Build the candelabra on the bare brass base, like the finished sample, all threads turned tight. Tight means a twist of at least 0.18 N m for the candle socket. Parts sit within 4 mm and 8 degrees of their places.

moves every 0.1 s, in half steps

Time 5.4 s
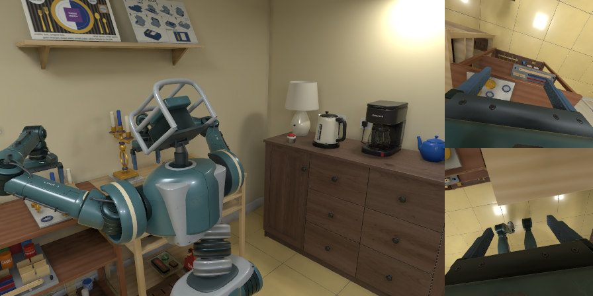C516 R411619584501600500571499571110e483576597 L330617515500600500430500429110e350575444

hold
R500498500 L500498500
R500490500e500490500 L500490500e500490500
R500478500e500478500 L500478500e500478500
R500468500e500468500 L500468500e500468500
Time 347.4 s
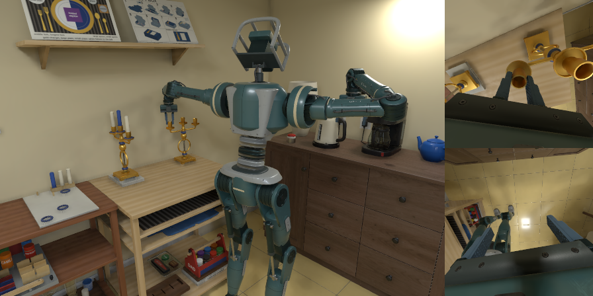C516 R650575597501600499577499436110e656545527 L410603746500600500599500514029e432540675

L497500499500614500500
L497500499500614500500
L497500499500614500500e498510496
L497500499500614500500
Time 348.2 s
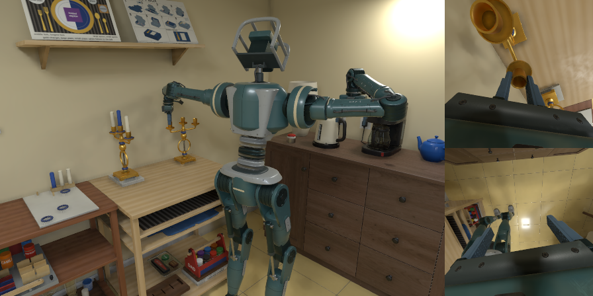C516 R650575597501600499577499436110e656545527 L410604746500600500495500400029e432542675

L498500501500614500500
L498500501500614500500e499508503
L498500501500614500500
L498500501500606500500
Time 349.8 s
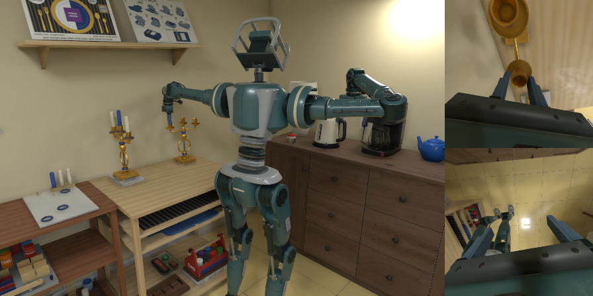C516 R650574597501600499577499436110e656545527 L409604746500600500537500407036e432542675

L500500500500386500500
L502500499500386500500
L502500499501388502500
L500500500501388502500
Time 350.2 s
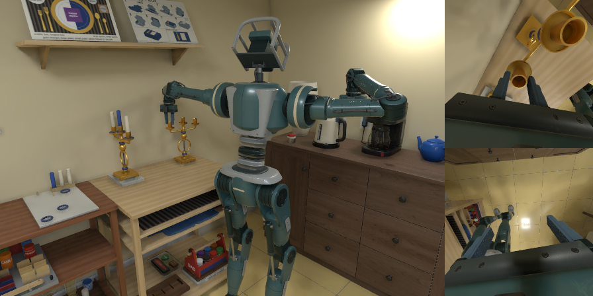C516 R650575597501600499577499436110e656545527 L410604746499600500593500464036e432541675

L500500500500386500500
L500500500500386500500e501500497
L502500499500386500500
L502500499500386500500
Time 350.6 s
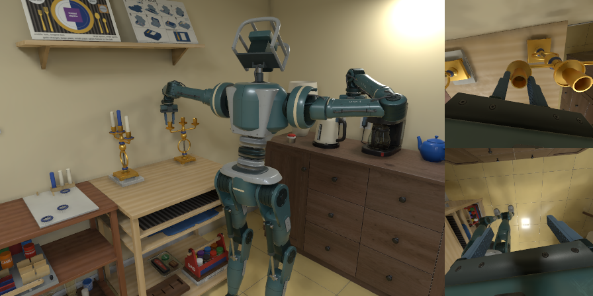C516 R650575597501600499577499436110e656545527 L410604746500600499589501545036e432540675

L500500500500386500500
L500500500500386500500
L501500502500386500500e501500497
L501500502500386500500
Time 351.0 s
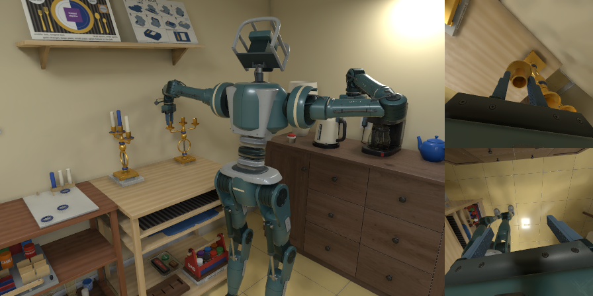C516 R650574597501600499577499436110e656545527 L410604746500600500527500596036e432539675

L501500502500386500500
L500500500500386500500
L500500500500386500500
L498500501500388500500e501500502
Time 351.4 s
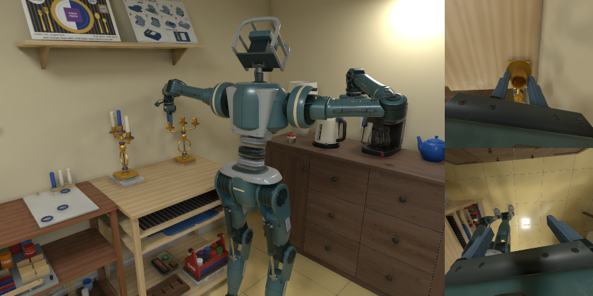C516 R650575597501600499577499436110e656545527 L410604746500600500447500585036e433538675

L498500501500388500500
L500500500500386500500
L499500498498386501500
L500500500500394500500
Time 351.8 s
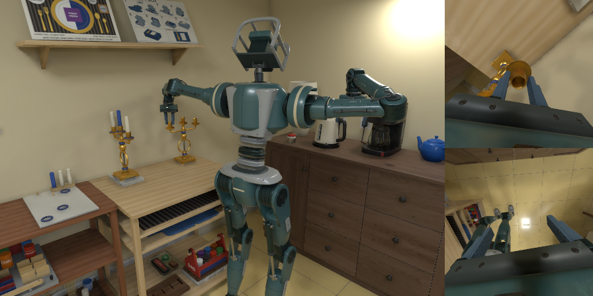C516 R650575597501600499577499436110e656545527 L410604746500600499402500519036e433537676

L500500500500432500500
L500500500500474500500
L500500500
hold
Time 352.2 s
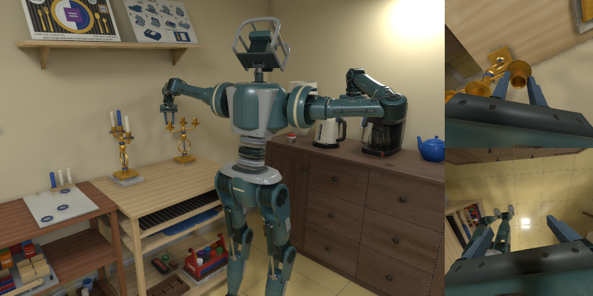C516 R650575597501600499577499436110e656545527 L410604746500600500400500498036e434536676

L500500500500508500481
L500500500500546500500e496510497
L500500500500588500500
L500500500500610500500
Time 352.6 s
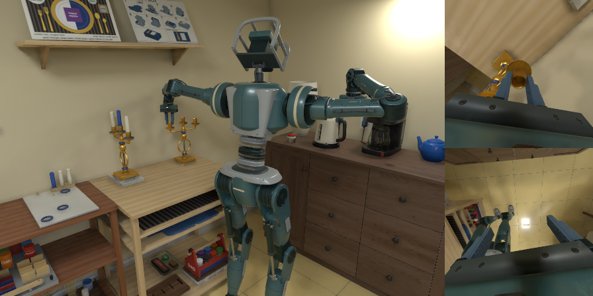C516 R650575597501600499577499436110e656545527 L410604746500600500408500540029e433538676

L500500500500614500500
L500500500500614500500
L500500500500614500500
L499500498500614500500e495510496
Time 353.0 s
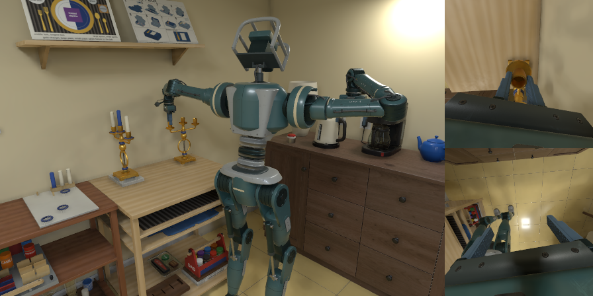C516 R650575597501600499577499436110e656545527 L410604746500600500468500595029e433538676

L499500498500614500500
L499500498500614500500
L499500498500614500500
L499500498500614500500
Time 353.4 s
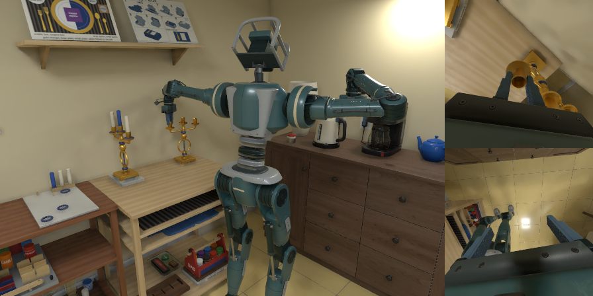C516 R650575597501600499577499436110e656545527 L410604746500600500539500592029e432539675

L499500498500614500500
L499500498500614500500
L499500498500614500500e496512497
L499500498500614500500
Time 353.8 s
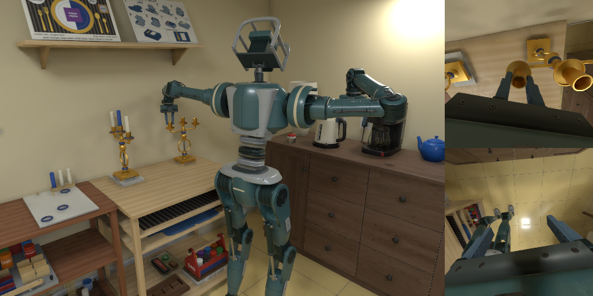C516 R650575597501600499577499436110e656545527 L410604746500600500597500524029e432540675

L499500498500614500500
L499500498500614500500
L497500499500612500500
L497500499500614500500
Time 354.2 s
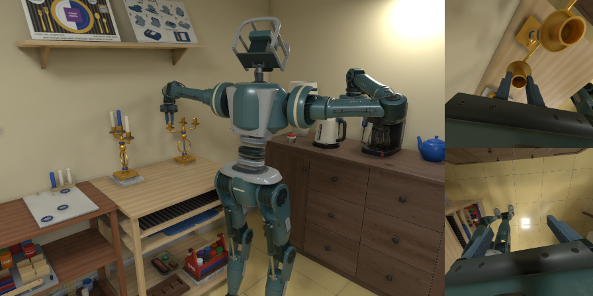C516 R650575597501600499577499436110e656545527 L410604746500600500583500445029e432541675

L497500499500614500500
L497500499500614500500e499506498
L497500499500614500500
L497500499500614500500
